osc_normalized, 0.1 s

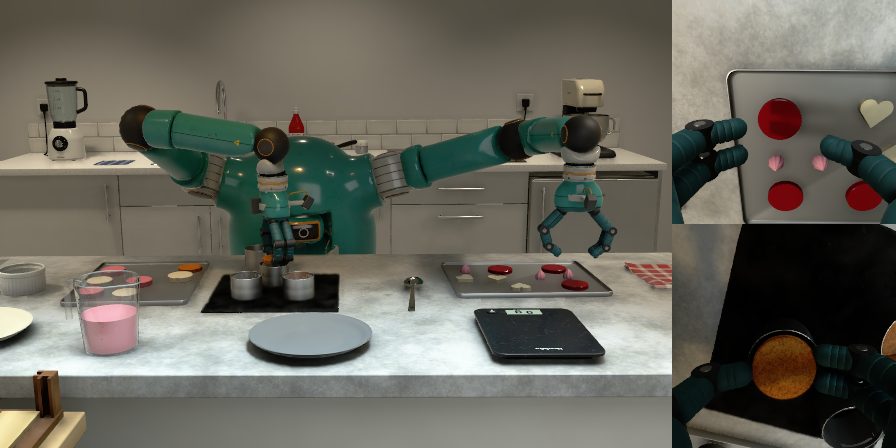R 472 -24 52, 0 1 -100, 92 39 1, 44, tips 0 -32 130, 12 29 131, -12 30 132. L 517 566 73, 1 0 -100, -2 -100 0, 54, tips 0 36 133, 12 -35 134, -12 -35 134. Base. Camera 2003 127 448, -98 -2 -21, -2 100 -1

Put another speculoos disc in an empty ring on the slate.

[0.000, 0.001, 0.016, 0.000, 0.000, 0.000, 0.21, 0.000, -0.010, 0.007, 0.000, 0.008, 0.008, 0.000, 0.008, 0.008, 0.000, 0.000, 0.000, 0.000, 0.000, 0.000, 0.15, 0.000, 0.000, 0.000, 0.000, 0.000, 0.000, 0.000, 0.000, 0.000, 0.000, 0.000, 0.000]
